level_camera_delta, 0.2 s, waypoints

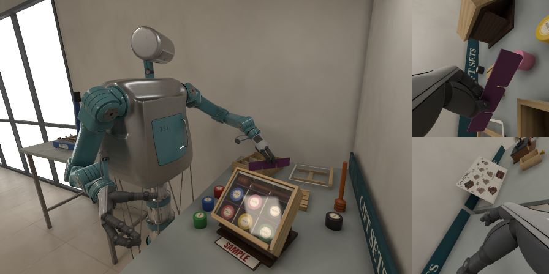R -157 291 422, 98 17 -9, -14 27 -95, 96, tips 15 -12 123, 21 106 124, 4 106 125. L 286 382 929, 51 86 -8, -7 14 99, 0, tips 16 -41 123, 23 -52 125, 4 -53 125. Base. Camera 499, -1 26 97, 100 5 0

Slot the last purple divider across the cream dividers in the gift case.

R500500500500500500500 L492496549501480499501t503473487i496519490m501510495
